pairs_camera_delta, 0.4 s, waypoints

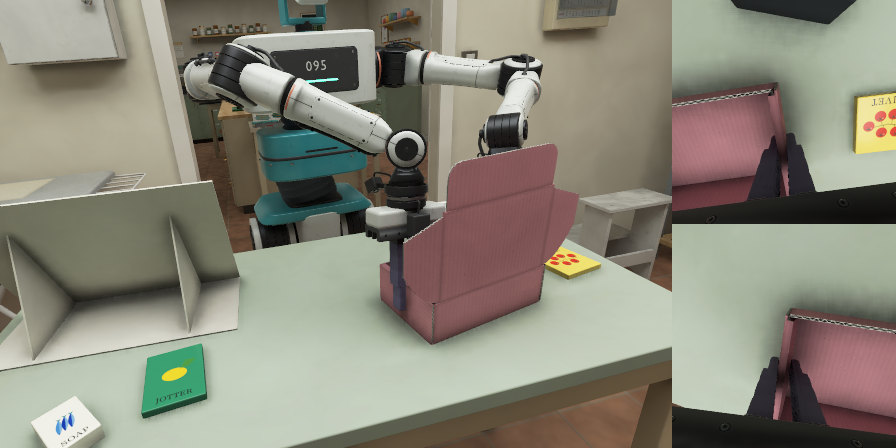R 121 132 688, 4 98 21, 91 -12 40, 17. L 334 83 773, 13 96 25, 90 -22 37, 9. Base. Camera 1230, -7 -92 -38

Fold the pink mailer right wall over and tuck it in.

R: position x=+0 y=+2 z=+2 rotation rx=+0.2 ry=-0.2 rz=+0.4 grip=+17 | L: position x=+2 y=+2 z=+2 rotation rx=+0.3 ry=+0.1 rz=-0.1 grip=-9 | base forward=+0 left=+0 turn_left=+0.0
